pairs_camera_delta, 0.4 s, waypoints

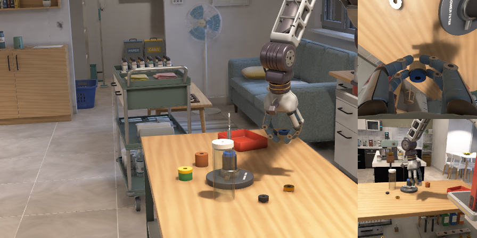R 307 52 1699, 13 89 43, -91 -7 42, 11, tips 18 -15 144, 18 12 143, -18 25 147, -18 -25 146. Camera 572, -3 -97 -23

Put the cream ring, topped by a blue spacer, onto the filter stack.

position x=-111 y=-102 z=-66 rotation rx=-1.1 ry=-27.4 rz=-6.3 grip=-1 thumb thumb_x=+0 thumb_y=+0 thumb_z=+0 index index_x=+0 index_y=-1 index_z=-1 middle middle_x=+0 middle_y=-14 middle_z=-4 ring ring_x=+0 ring_y=+13 ring_z=-4
